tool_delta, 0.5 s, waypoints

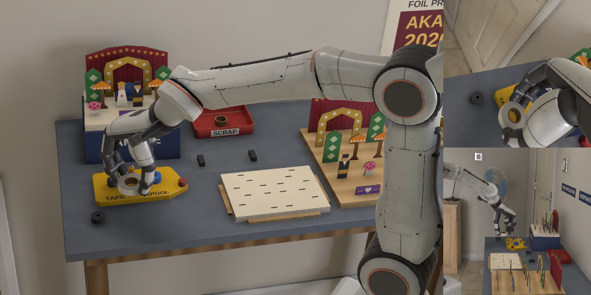R -145 945 1213, 1 100 0, -75 0 66, 49, tips 21 31 176, 34 101 178, 8 102 177, -14 59 81, -31 59 73. Camera 1025, 3 58 82, 100 -4 0

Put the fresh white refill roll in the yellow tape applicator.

R484578512500501474485t501514498i499494499m500493498r499502499l500501499
